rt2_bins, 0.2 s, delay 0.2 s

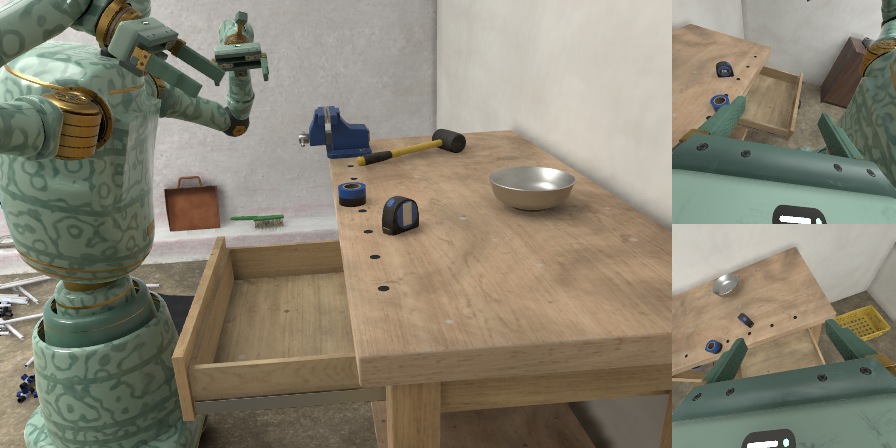R 407 -418 490, 81 -10 -58, -13 -99 -2, 110. L 399 107 430, 11 -91 -40, -99 -11 -2, 102. Camera 562 -1279 590, 2 93 -36, 100 -5 -6

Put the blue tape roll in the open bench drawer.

0 128 128 128 128 128 128 0 150 115 111 143 133 136 42
